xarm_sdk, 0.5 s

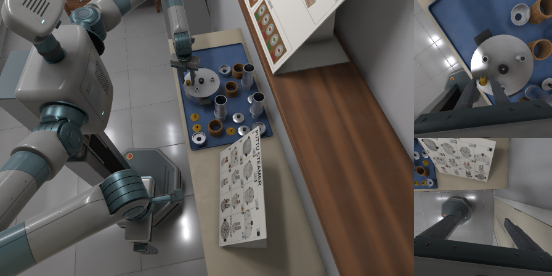R 370 -475 474, 0 0 -100, 0 -100 0, 128. L 407 277 120, 0 0 -100, 97 -23 0, 40. Base. Camera 531 -618 1209, -3 47 -88, 100 -1 -4
right.set_servo_cartesian([370.2, -475.2, 473.8, -179.9, 0.1, 0.0])
right.set_gripper_position(850)
left.set_servo_cartesian([407.4, 277.1, 119.7, -179.8, -0.2, 76.8])
left.set_gripper_position(266)
base.move(0.0, 0.0, 0.0)

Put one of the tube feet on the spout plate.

right.set_servo_cartesian([370.2, -475.2, 473.9, -179.9, 0.1, 0.0])
left.set_servo_cartesian([407.7, 276.6, 144.6, -179.9, -0.1, 76.9])
base.move(0.1, 0.1, 0.0)
